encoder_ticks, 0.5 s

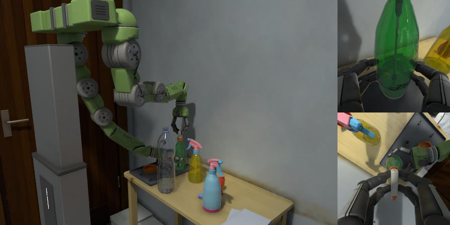R joints -17 16 58 19 38 -114 -69, 583 -41 237, -1 0 -100, -56 83 1, 9, tips 19 -10 146, 18 15 146, -18 13 145, -18 -12 145. L joints -15 15 -3 38 139 -37 -42, 579 -41 64, 73 -62 -29, -64 -77 1, 66, tips 18 43 146, 18 -39 142, -18 -40 140, -18 44 146. Torso joints 836. Base. Camera -505 -1035 681, 69 69 -22, 71 -71 -1
1852,2235,2704,2265,2480,747,1264,9,19,-10,146,18,15,146,-18,13,145,-18,-12,145,1877,2222,2009,2479,3631,1628,1567,66,18,43,146,18,-39,142,-18,-40,140,-18,44,146,836,0,0,2048

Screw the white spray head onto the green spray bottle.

1860,2219,2735,2239,2472,766,1810,0,18,17,129,17,-23,123,-18,-22,123,-18,23,123,1876,2219,2010,2484,3631,1633,1560,52,18,19,142,18,-8,131,-18,-7,129,-18,6,136,836,0,0,2048
